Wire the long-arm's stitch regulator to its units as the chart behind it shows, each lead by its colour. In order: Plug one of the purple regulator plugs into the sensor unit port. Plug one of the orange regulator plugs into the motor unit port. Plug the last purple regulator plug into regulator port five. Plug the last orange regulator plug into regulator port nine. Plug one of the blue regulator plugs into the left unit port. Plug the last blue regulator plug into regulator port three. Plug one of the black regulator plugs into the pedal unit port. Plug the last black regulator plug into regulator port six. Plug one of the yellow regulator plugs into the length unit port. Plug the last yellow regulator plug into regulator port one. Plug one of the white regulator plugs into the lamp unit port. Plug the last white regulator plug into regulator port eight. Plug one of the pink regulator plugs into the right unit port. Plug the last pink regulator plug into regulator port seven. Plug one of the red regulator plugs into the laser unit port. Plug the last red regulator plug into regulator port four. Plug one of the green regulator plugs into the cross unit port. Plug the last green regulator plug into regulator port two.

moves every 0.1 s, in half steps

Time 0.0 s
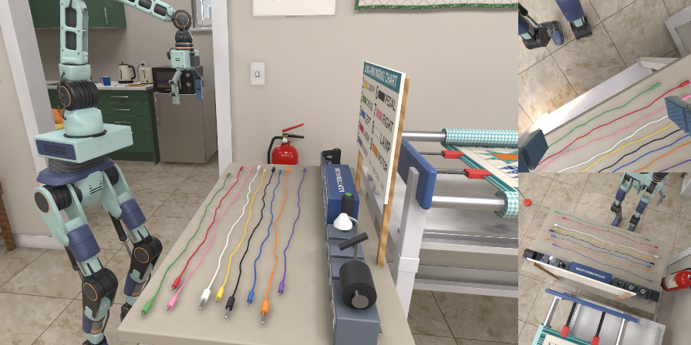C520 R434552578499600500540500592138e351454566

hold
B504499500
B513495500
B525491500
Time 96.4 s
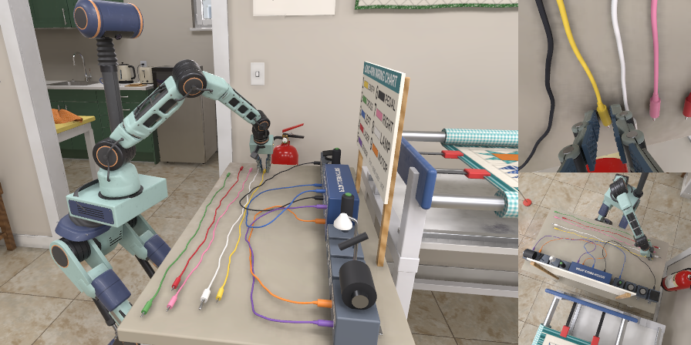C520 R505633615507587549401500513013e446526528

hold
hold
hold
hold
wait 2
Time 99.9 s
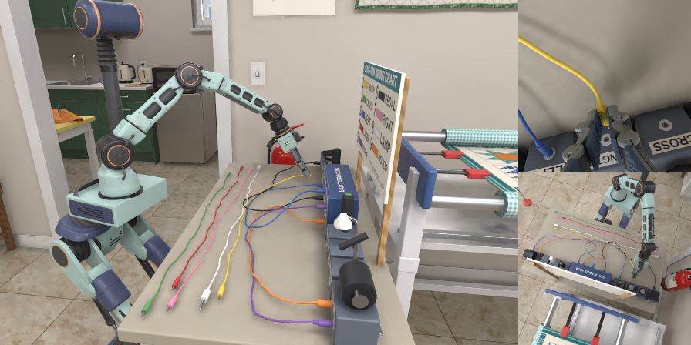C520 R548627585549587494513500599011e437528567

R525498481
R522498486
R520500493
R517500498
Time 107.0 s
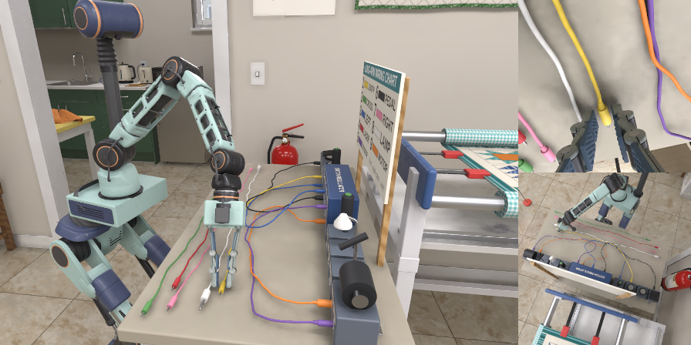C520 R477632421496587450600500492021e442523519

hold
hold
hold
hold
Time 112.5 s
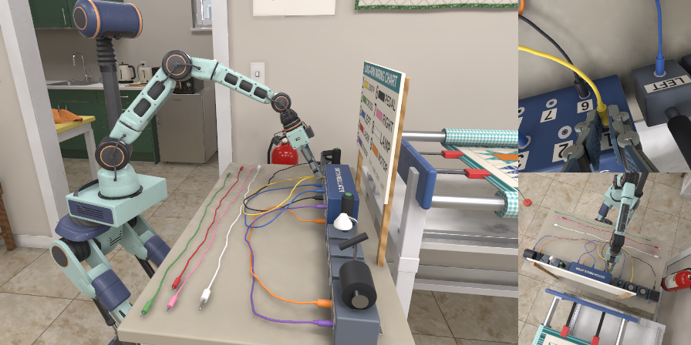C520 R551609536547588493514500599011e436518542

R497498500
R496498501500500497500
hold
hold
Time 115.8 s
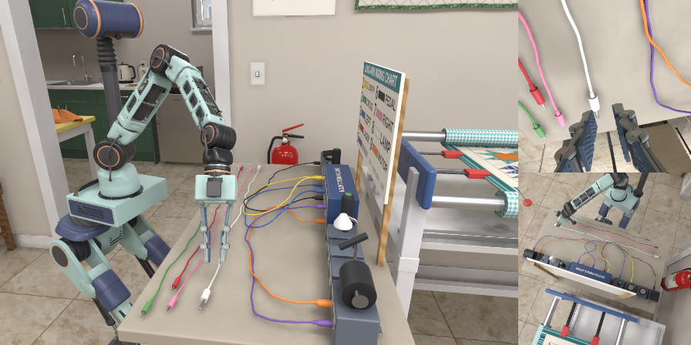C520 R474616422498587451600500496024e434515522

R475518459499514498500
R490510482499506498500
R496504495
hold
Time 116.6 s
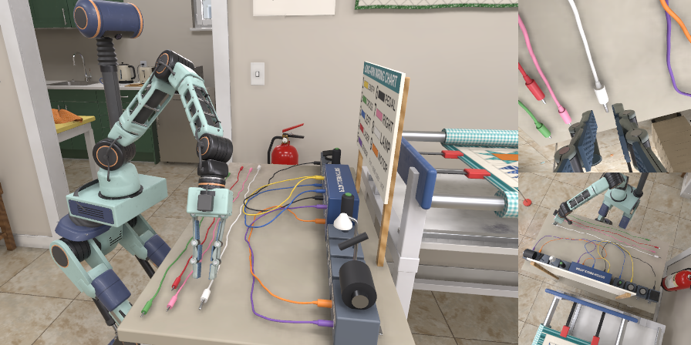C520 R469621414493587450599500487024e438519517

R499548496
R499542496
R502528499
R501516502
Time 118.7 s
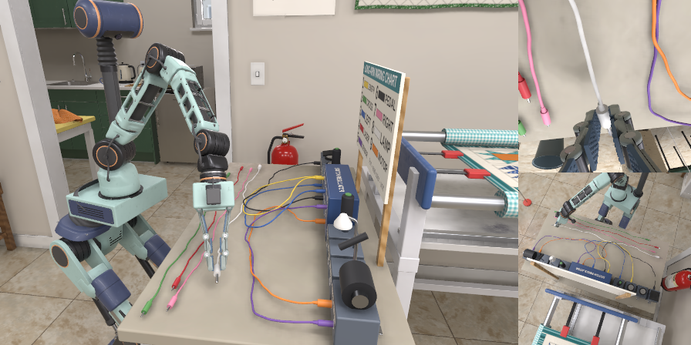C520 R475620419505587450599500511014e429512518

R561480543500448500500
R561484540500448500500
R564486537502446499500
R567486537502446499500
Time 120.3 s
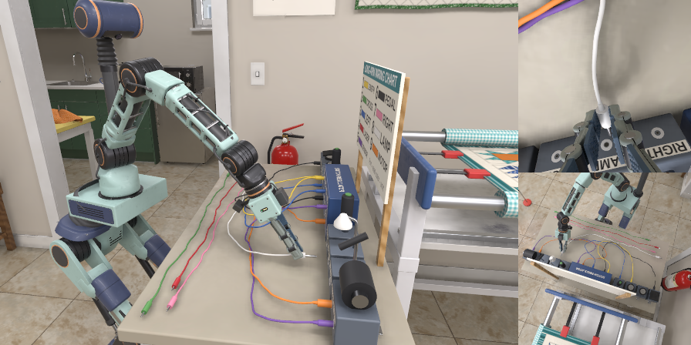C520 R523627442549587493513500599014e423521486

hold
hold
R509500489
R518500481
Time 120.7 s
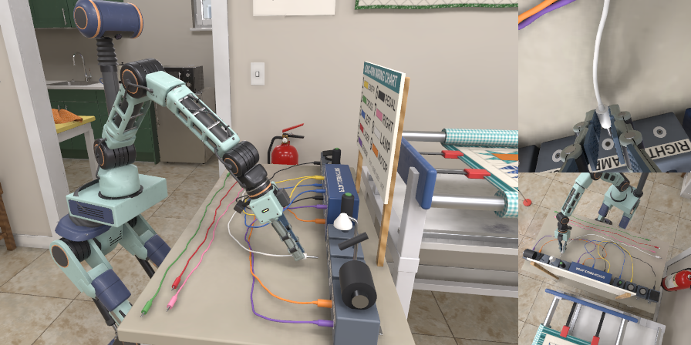C520 R524627441549587493513500599014e424522486

R521502482
R522500486
R519498491
R517500496
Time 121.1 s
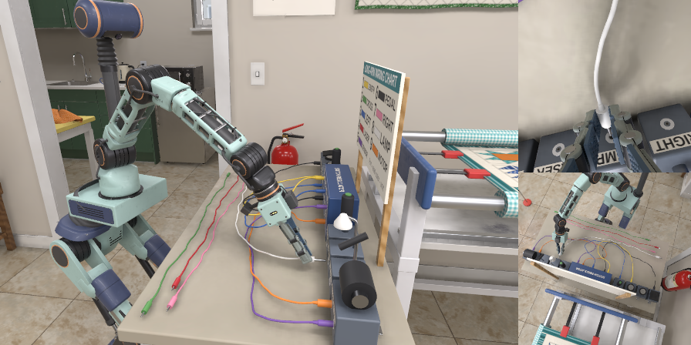C520 R529627438549587493513500599014e427526484

R514500498
R514500498
R520498496
R526500496
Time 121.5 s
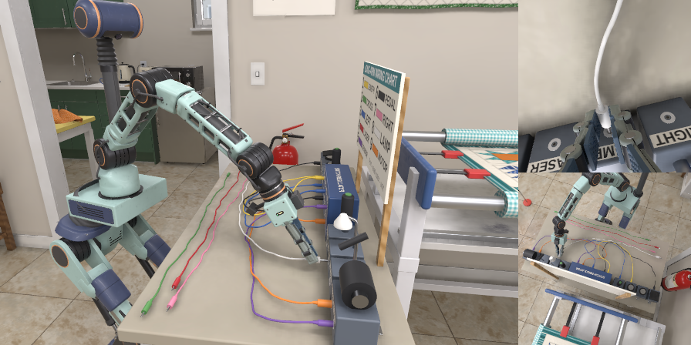C520 R532627437549587494513500599014e430528484

R527500498
R534496497499500496500
R536496498
R541496496
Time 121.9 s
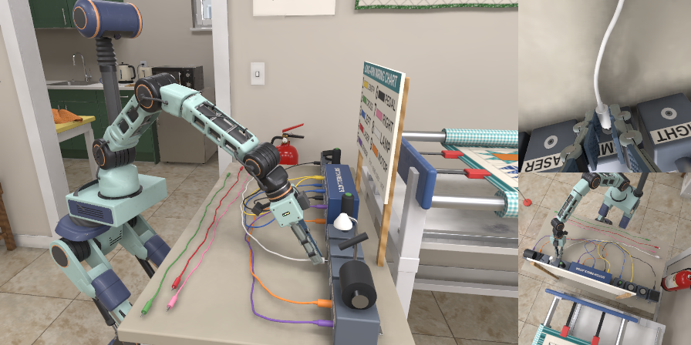C520 R535627437547588494513500599014e433531484

R540496497
hold
R521496500
hold
R518496500
R508498501
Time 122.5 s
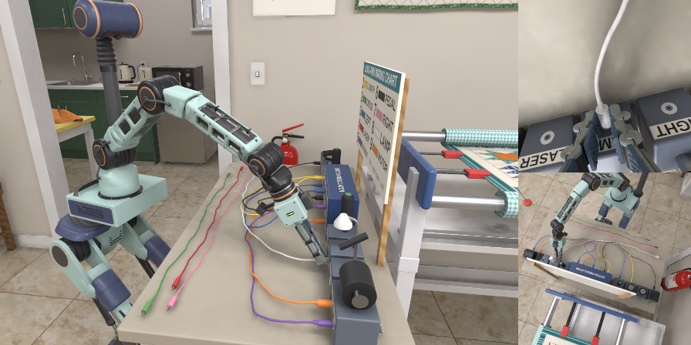C520 R537627436547588494513500599014e435533484

R498500501499500496500
R496500501
hold
hold
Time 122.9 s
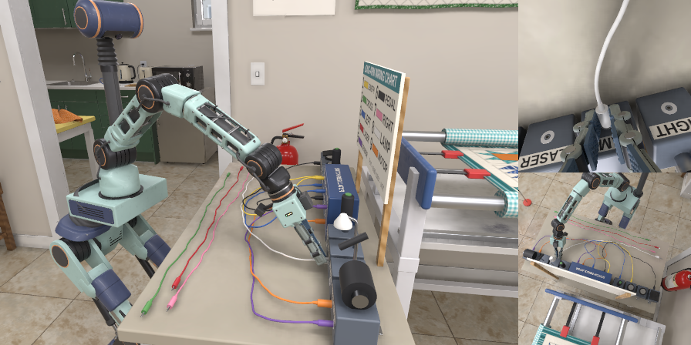C520 R537627436549587493513500599014e433531484

R497500503501500502510
hold
R498500501500500500500
hold
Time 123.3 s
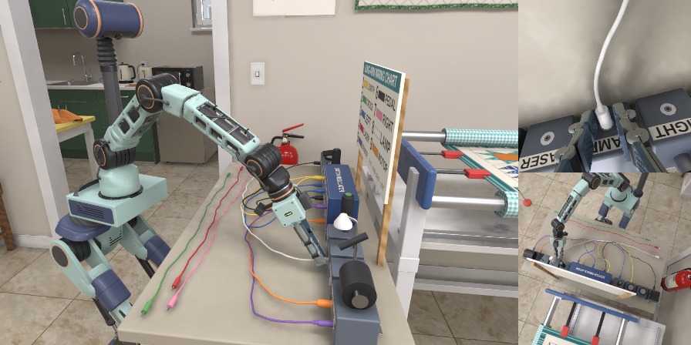C520 R537627437549587494513500599025e433531484

hold
hold
R487472501
R474442507500496500500
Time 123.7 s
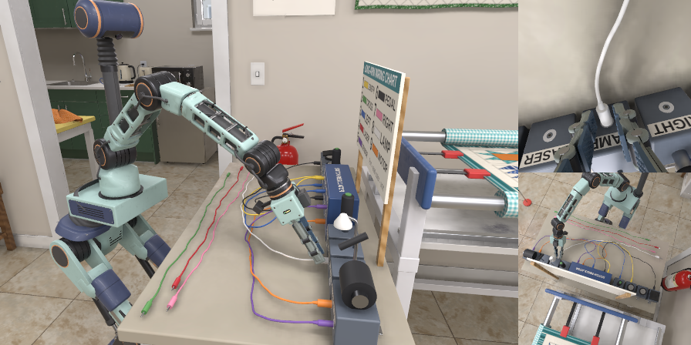C520 R535623437549587494513500599025e432530484

R464412529500488500500
R463408556502480499500
R468426586502474499500
R477454610502472499500
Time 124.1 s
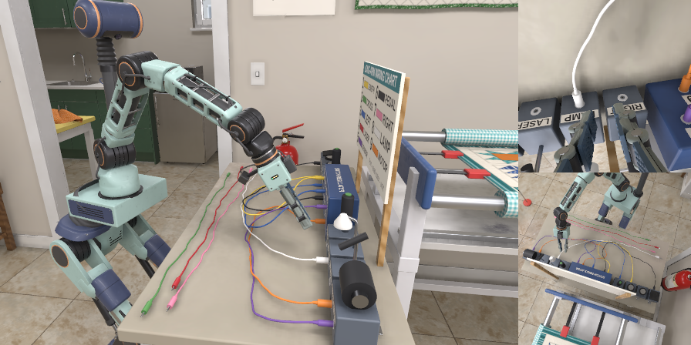C520 R528606451551586502497500600025e421517490

R480476626503470500500
R480486629503470500500
R480492629502472499500
R479496632502470499500
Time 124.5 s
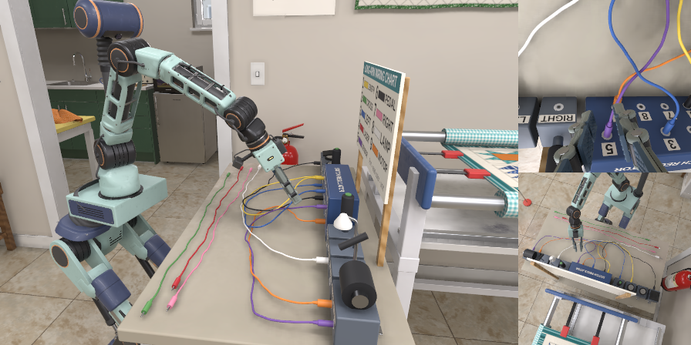C520 R523603479550586513476499597025e413509498

R479498632503470500500
R480500629504470499500
R481500631504470499500
R480500629502472499500
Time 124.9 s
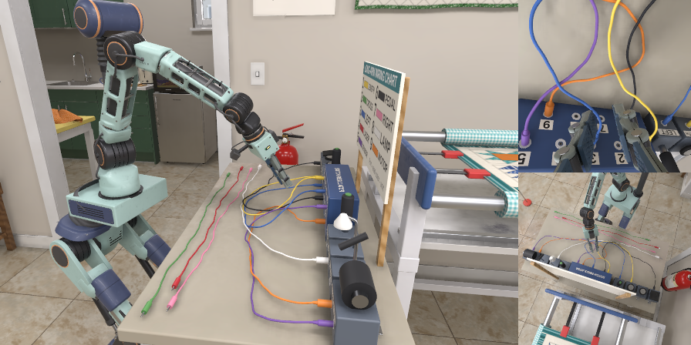C520 R519602507547585525455498589025e408505505

R480502629502472499500
R478504630503470500500
R480506626503470500500
R481506628503472497500
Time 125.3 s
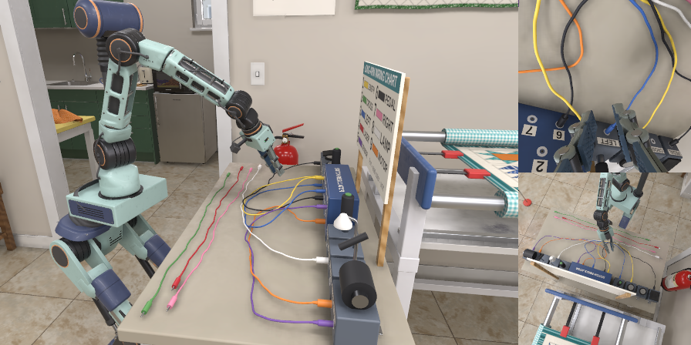C520 R514604536541584535437498578025e407503510

R480508629503472497500
R480508629502472499500
R481512628502470499500
R481512628502470499500
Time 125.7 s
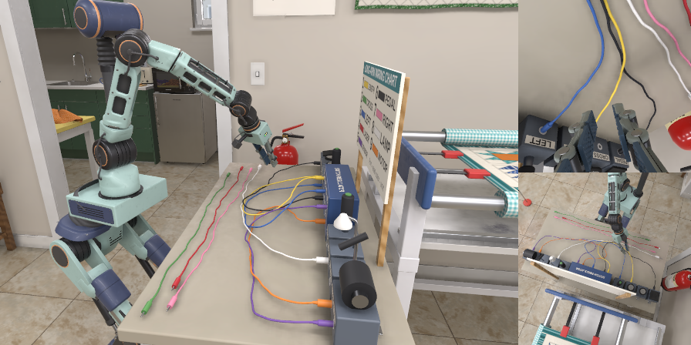C520 R509606564534583544422499562025e411503514

R481516628503472497500
R481516628503472497500
R480520626502472499500
R480522629502470499500
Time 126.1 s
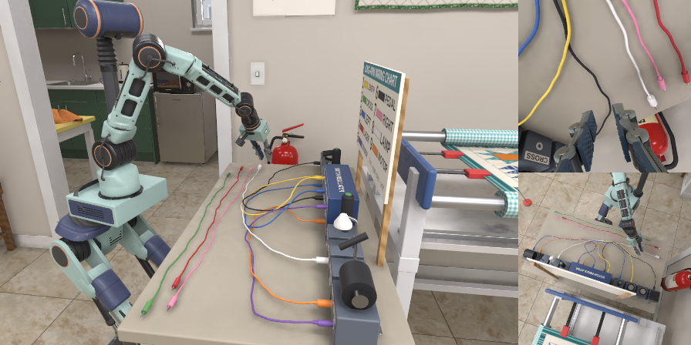C520 R505610592524582551410499544025e420506518

R480524629503472497500
R481526622504474499500
R482528614503474497500
R485528598502478499500
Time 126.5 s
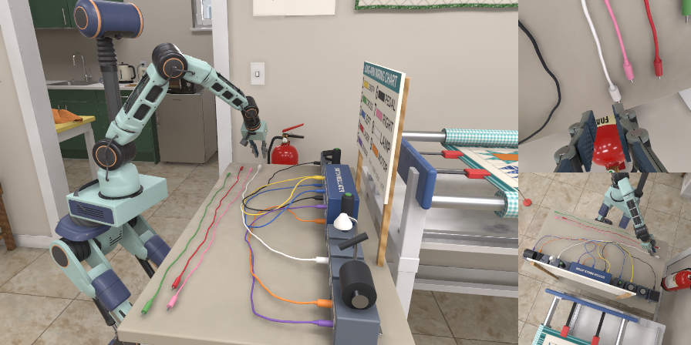C520 R500616617514581556403500525025e432513526

R489524573502484499500
R494522548502490499500
R499512520
hold
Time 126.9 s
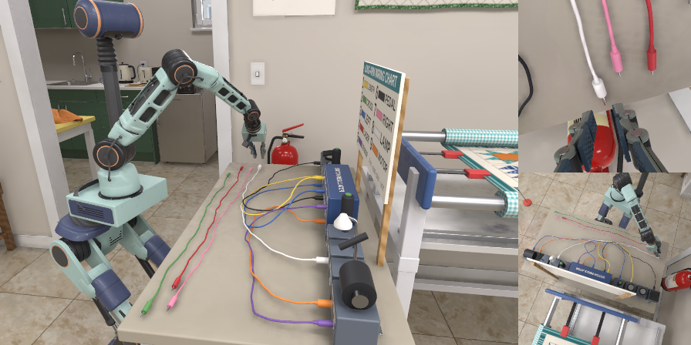C520 R499619626511581557402500519025e438518532

hold
hold
R500512503
R501528504500498500500
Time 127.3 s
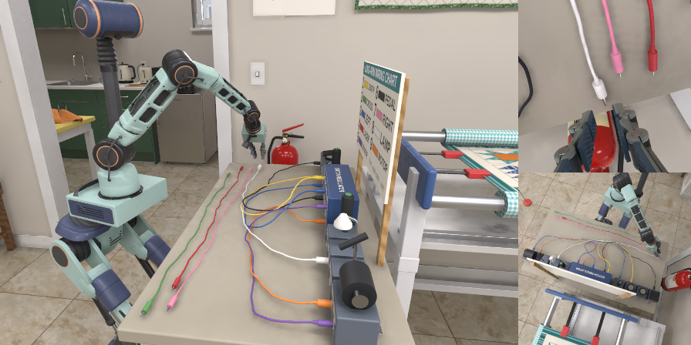C520 R499621626511581558402500519025e438519532

R501544504
R503548503
R500540503
R500530500
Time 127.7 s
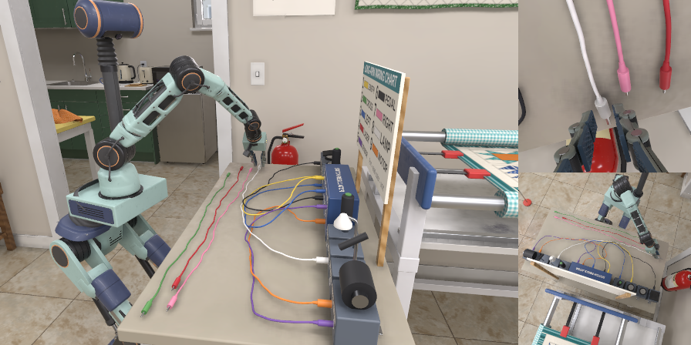C520 R499629627510581558402500518025e443523532

R500518500
R500512500
R500506500
hold
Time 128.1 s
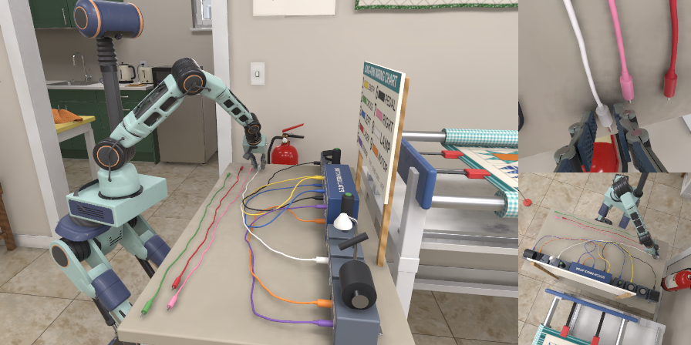C520 R499632627511581558402500518025e445525532

hold
R500500500500500500475
hold
hold
hold
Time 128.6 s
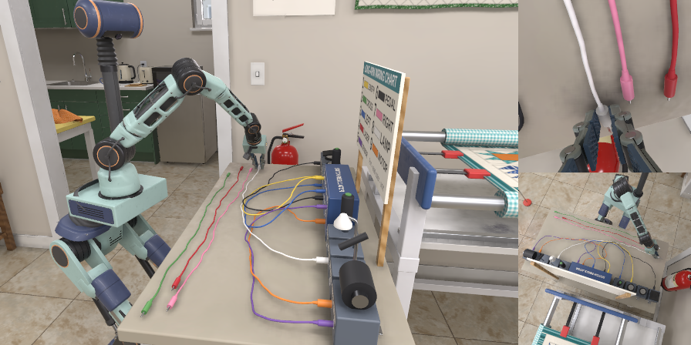C520 R499632627511581558402500518015e445525532

hold
hold
hold
hold
R499472498500502500500
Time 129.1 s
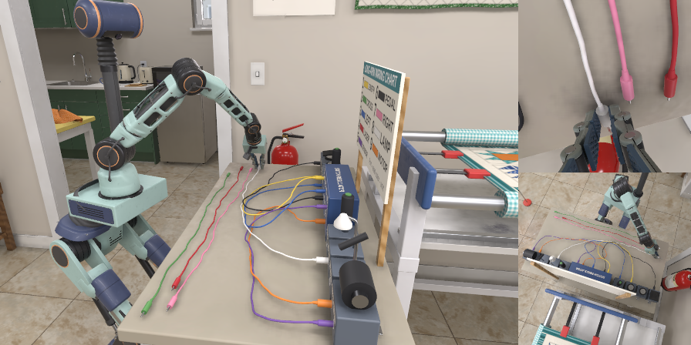C520 R499632627511581558402500518014e445525532

R498444489502506499500e463464497
R503432452500518500500
R510440417500532500500
R514452395501538502500
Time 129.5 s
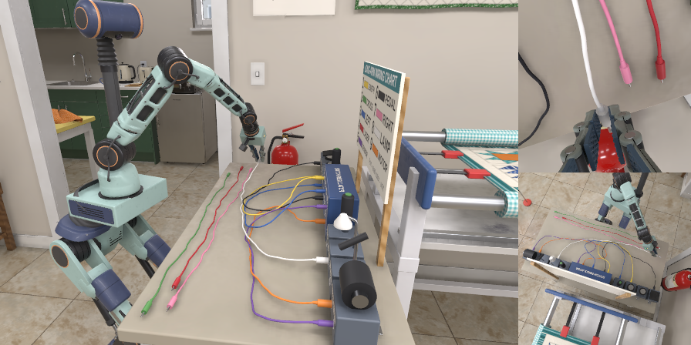C520 R500621620517581556404500528014e433514529

R516466388501538502500
R518476381498540501500
R517480382498540501500
R521482381498540501500
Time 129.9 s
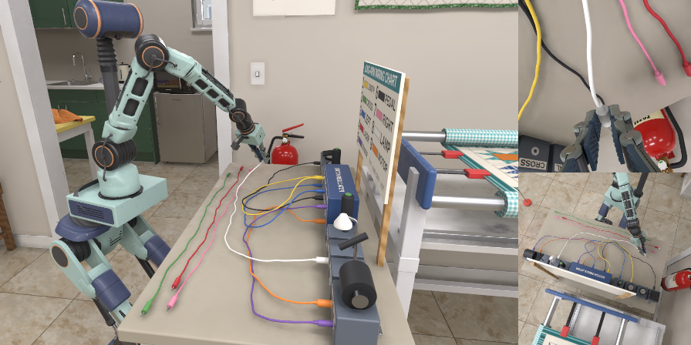C520 R504614592534581548419500558014e419506522

R522482382500540500500
R524482384500540500500
R524482381498542501500
R525482383498542501500
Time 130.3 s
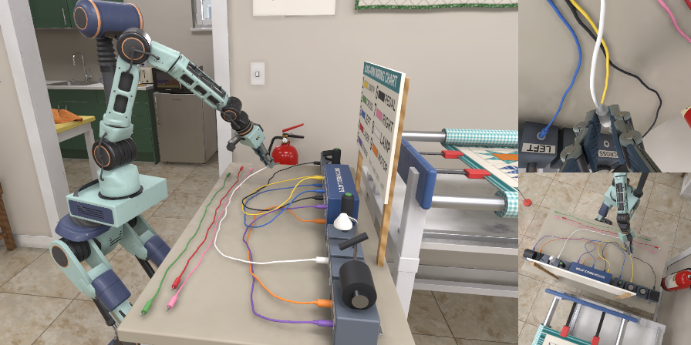C520 R510609566547581536440499580014e408501520

R527482384498542501500
R528482383499542498500
R531482383499544498500
R532482385498544501500
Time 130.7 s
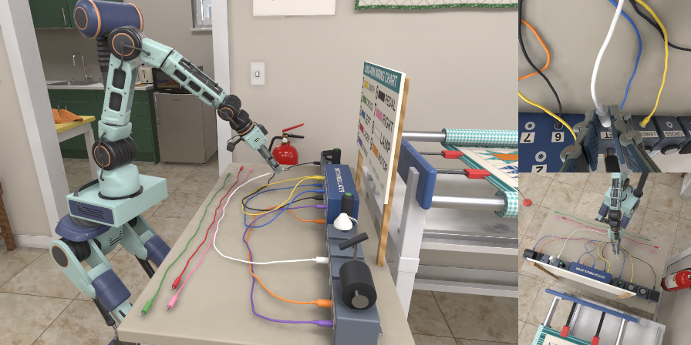C520 R516606541556581519468499595014e404500522

R537480383498544501500
R539484384500544500500
R542490390499542498500
R547498398499536498500
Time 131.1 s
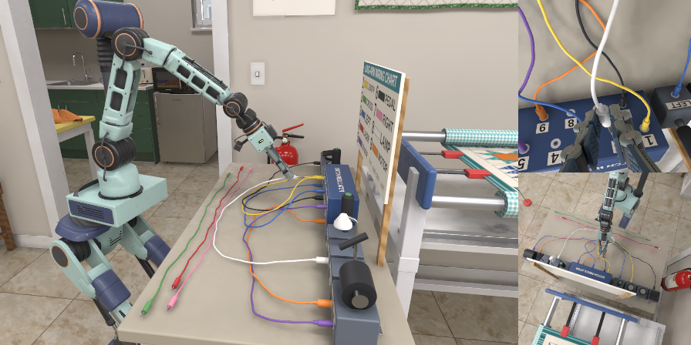C520 R524602516558581501500499600014e408501523

R546504415499528498500
R540512439499518498500
R529516467
R517512486
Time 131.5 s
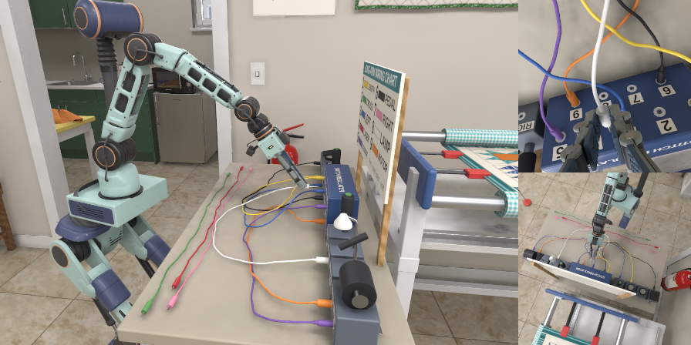C520 R532604503558581492514500599014e416505522

hold
hold
hold
hold
hold
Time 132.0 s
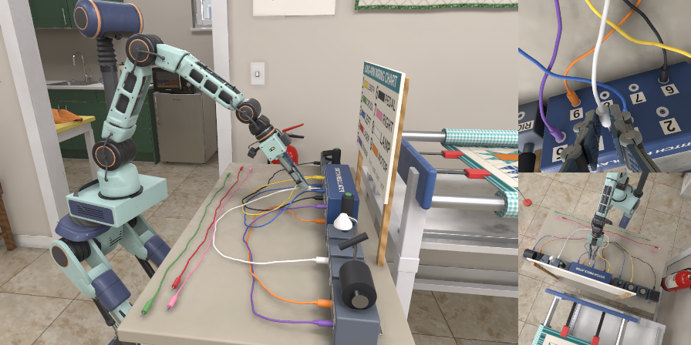C520 R533605502559581492514500599014e417505521

R507510499
R514522498
R514540498
R506554500
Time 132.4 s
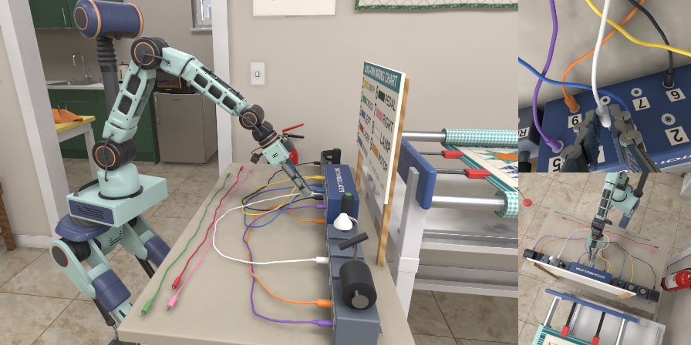C520 R536611502558581492514500599014e421507521

R500566500500500500500
R500566500
R502556499
R502538499
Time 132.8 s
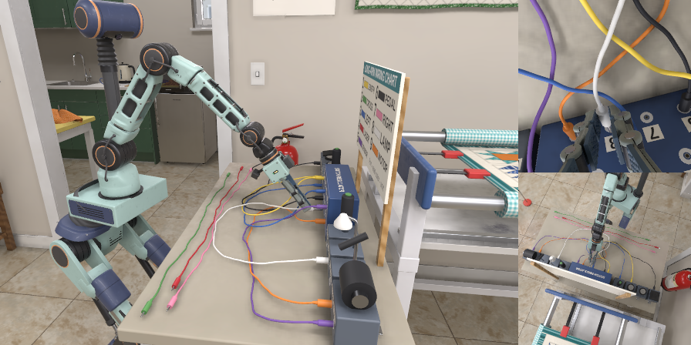C520 R536623502558581492514500599014e427511519

R504520499
R511506498
R514502498
R514500498
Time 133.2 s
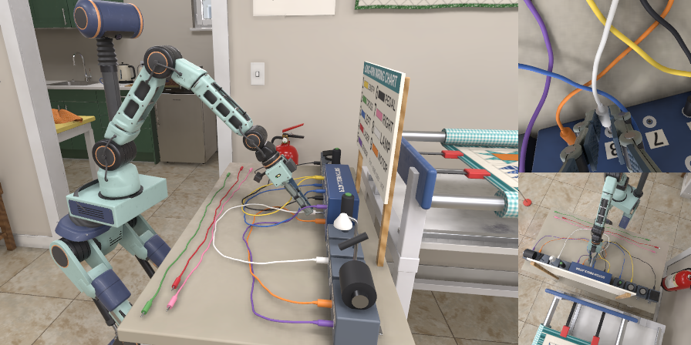C520 R538626501558581492514500599014e430513518

hold
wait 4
R501498502
hold
hold
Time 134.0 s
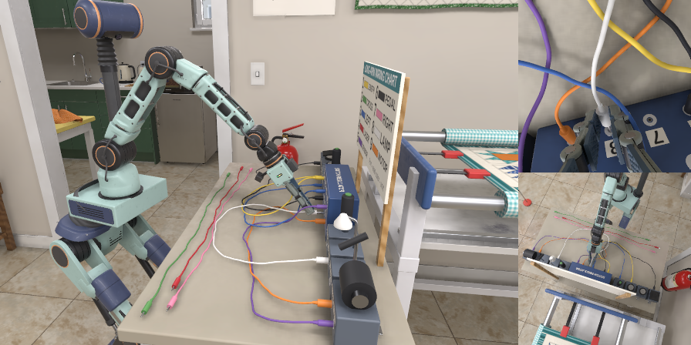C520 R539626501558581492514500599014e430513519

R513498499
R526498499
R527500498
R531496497499500496500
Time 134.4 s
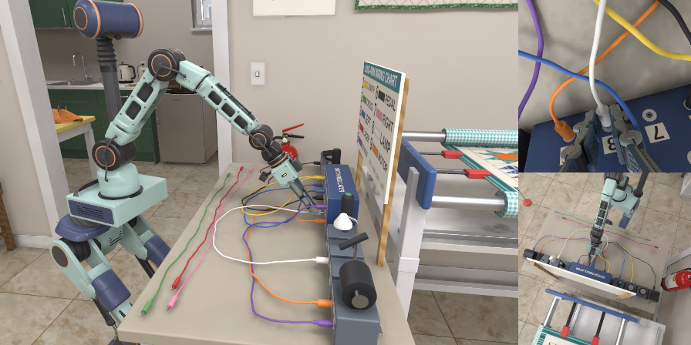C520 R542626501557581492514500599014e433515519

R534496497
R540494497
R537494497
hold
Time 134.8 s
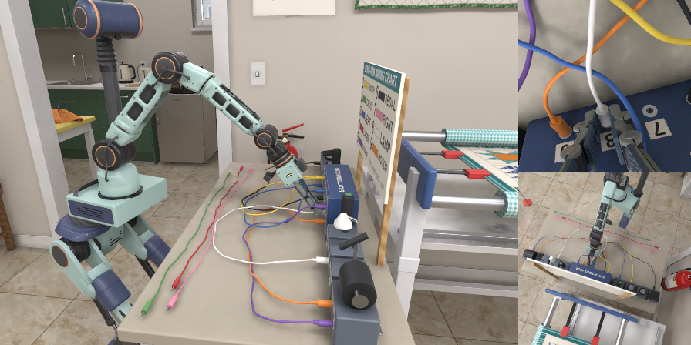C520 R545626500557582491515500599014e435517519

R520494499
hold
R518494500
R508496501500498494500
R500498503500498497500
R497498503
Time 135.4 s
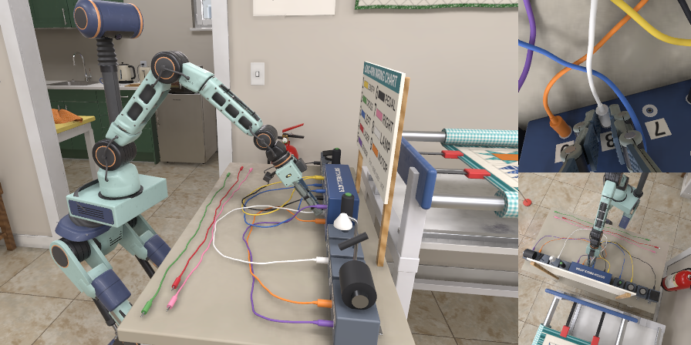C520 R545626500557582492514500599014e435517518

hold
hold
R500500500500500500500
hold
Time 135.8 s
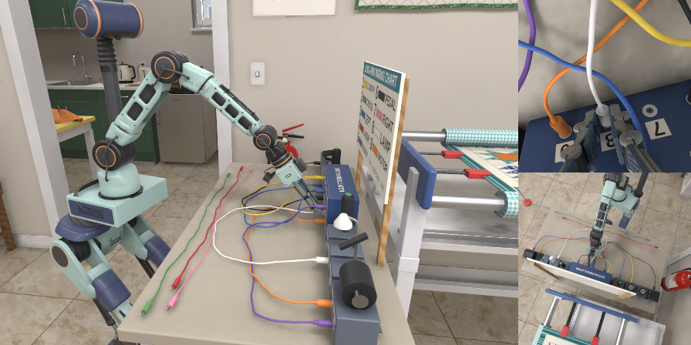C520 R545626500558581492514500599014e435517518

hold
hold
R498500501500500500511
hold
hold
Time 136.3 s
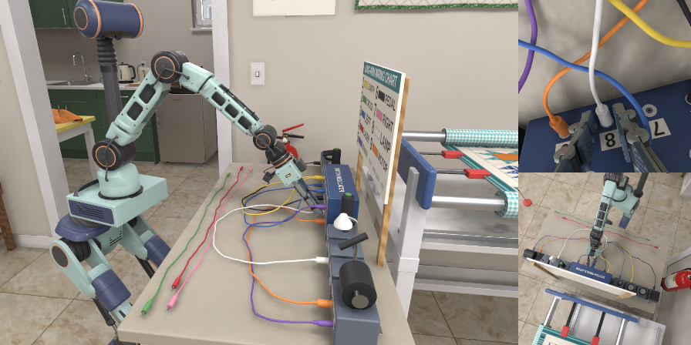C520 R545626500558581491514500599025e435516519

hold
R500500500
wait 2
R485474505
R467446508
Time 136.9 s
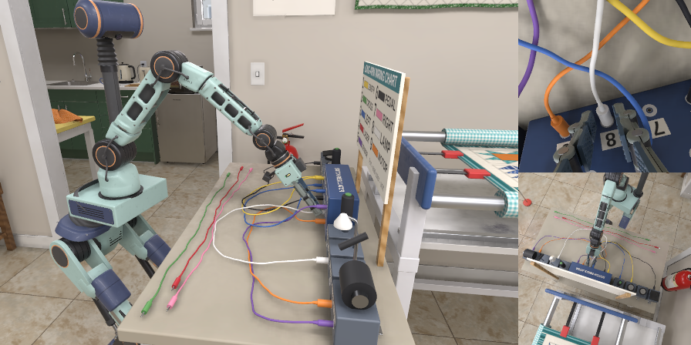C520 R544624500558581492514500599025e433515519

R451416508
R439406500500506500500
R424424471501520502500
R413456440504536502495
